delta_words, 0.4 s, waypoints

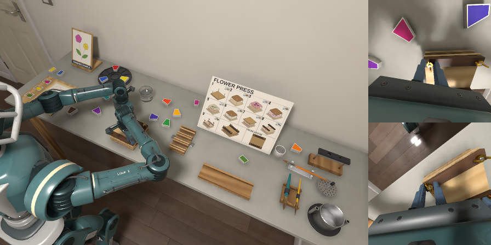R -227 972 648, 1 100 0, -68 1 73, 21. L -278 973 811, -1 100 0, 74 1 -68, 21. Base. Camera 1046, 3 78 62, 100 -4 0

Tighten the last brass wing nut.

R right 0 tipaway 0 close 19 L right 0 close 20 B500500500
